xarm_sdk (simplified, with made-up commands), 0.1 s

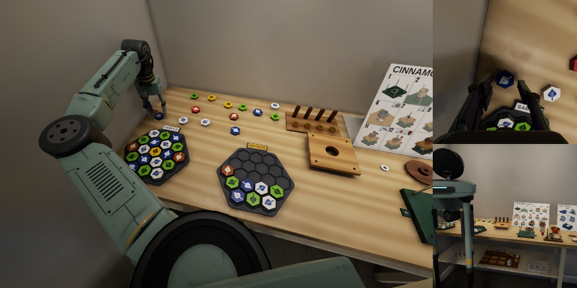R 849 145 47, 0 0 -100, -13 -99 0, 50. Base. Head -10 52. Camera 230 -13 541, 61 -11 -79, -17 -98 0
arm.set_servo_cartesian([848.6, 145.0, 47.0, -179.8, 0.0, -7.3])
arm.set_gripper_position(357)
base.move(0.0, 0.0, 0.0)
head.move(-10.0, 51.9)

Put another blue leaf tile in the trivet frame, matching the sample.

arm.set_servo_cartesian([848.4, 144.0, 37.0, -179.8, 0.0, -7.3])
